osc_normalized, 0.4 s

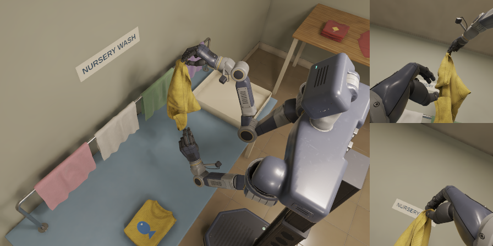R 604 -95 1491, 81 31 -49, 52 -1 85, 0, tips 14 36 125, 23 47 125, 6 49 126, -10 43 56, -22 42 51. L 495 5 1170, 71 -68 19, -17 -43 -89, 30, tips 15 -24 124, 24 -69 125, 6 -69 125, -10 -40 66, -21 -39 60. Base. Camera 89 646 2218, 34 -51 -79, -81 -59 3

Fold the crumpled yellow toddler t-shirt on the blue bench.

[0.000, 0.000, 0.000, 0.000, 0.000, 0.000, 1.00, 0.000, 0.000, 0.000, 0.000, 0.000, 0.000, 0.000, 0.000, 0.000, 0.000, 0.000, 0.000, 0.000, 0.000, 0.000, -0.026, -0.121, 0.137, 0.034, -0.309, 0.119, 0.38, 0.000, 0.000, 0.000, 0.000, 0.000, 0.000, 0.000, 0.000, 0.000, 0.000, 0.000, 0.000, 0.000, 0.000, 0.000, 0.000, 0.000, 0.000]
